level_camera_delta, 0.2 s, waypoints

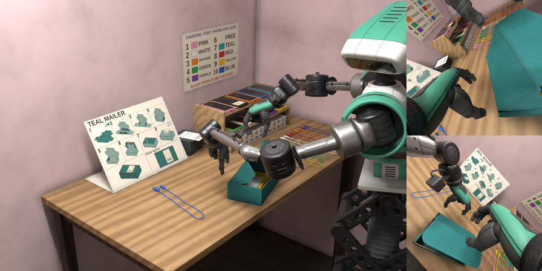R 187 678 1681, -4 100 1, -91 -4 42, 41, tips 14 19 125, 24 75 125, 7 75 125, -10 41 66, -22 40 59. L 63 810 1673, 10 99 2, -17 4 -99, 75, tips 15 -2 125, 24 -91 125, 7 -92 125, -10 -40 66, -21 -40 59. Base. Camera 921, -1 38 93, 100 2 0

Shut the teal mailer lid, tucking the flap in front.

R500500500500500500499t500500500m500499500r500500499l500500500 L507518522496515503500t500500500i500500500m500500500r500500500l500500500 B500500500
